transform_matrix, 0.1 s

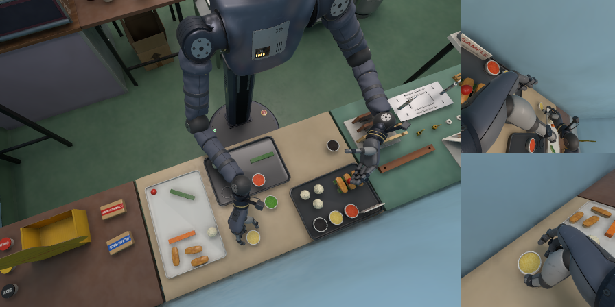R 655 -265 55, 57 30 -77, 47 -88 0, 45, tips 15 6 124, 15 88 125, 7 43 74, -10 40 66, -22 39 59. L 570 152 222, 4 -99 9, -93 0 36, 96, tips 15 12 123, 21 -106 124, 4 -106 125, -13 -107 122, -28 -104 102. Base. Camera 620 -319 1041, -29 10 -95, 36 93 -1
right matrix: 0.677 0.469 0.567 0.655 0.360 -0.883 0.301 -0.265 0.642 0.001 -0.767 0.055; gripper: 0.045; thumb: 0.015 0.006 0.124; index: 0.015 0.088 0.125; middle: 0.007 0.043 0.074; ring: -0.010 0.040 0.066; little: -0.022 0.039 0.059
left matrix: 0.361 -0.932 0.039 0.570 0.101 -0.002 -0.995 0.152 0.927 0.363 0.094 0.222; gripper: 0.096; thumb: 0.015 0.012 0.123; index: 0.021 -0.106 0.124; middle: 0.004 -0.106 0.125; ring: -0.013 -0.107 0.122; little: -0.028 -0.104 0.102
base: 0.000 0.000 0.000

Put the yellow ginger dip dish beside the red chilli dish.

right matrix: 0.676 0.469 0.568 0.665 0.360 -0.883 0.300 -0.258 0.643 0.002 -0.766 0.037; middle: 0.007 0.044 0.073; little: -0.021 0.039 0.060
left matrix: 0.361 -0.932 0.039 0.570 0.101 -0.003 -0.995 0.152 0.927 0.363 0.093 0.222
